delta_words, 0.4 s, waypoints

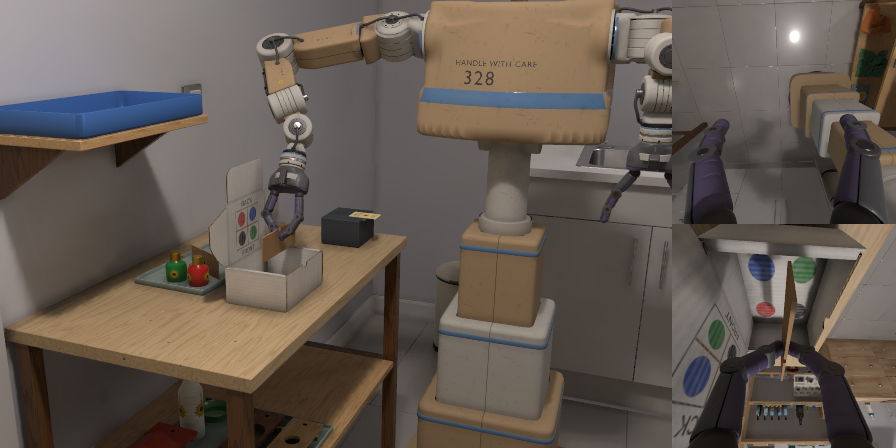R -122 440 1483, -16 87 -46, 93 -2 -36, 0, tips 0 -6 145, 0 7 146. L 587 357 1300, 0 100 0, -93 0 37, 126, tips 0 75 146, 0 -74 147. Base. Camera 574, 0 27 96, 100 0 0

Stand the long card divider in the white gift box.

R left 7 down 2 near 7 cw 1t500514492i500477487 L away 1 tipaway 0 B500500500
